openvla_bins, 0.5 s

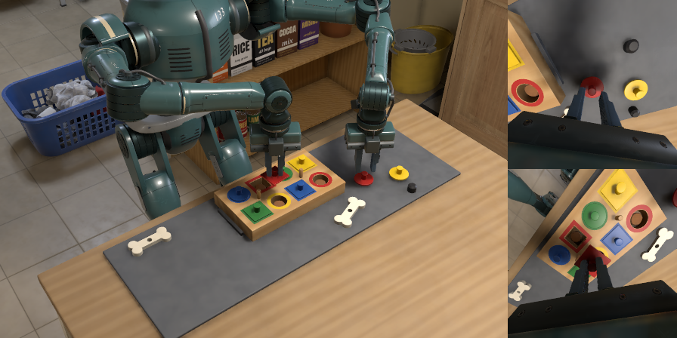R 48 2 1461, 2 76 65, 100 -5 2, 15. L 276 -7 1564, 2 76 65, 100 -4 2, 27. Base. Camera 1073, -2 -76 -65

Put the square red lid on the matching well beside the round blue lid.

107 130 163 127 140 139 17 128 128 128 128 128 128 62 128 128 128
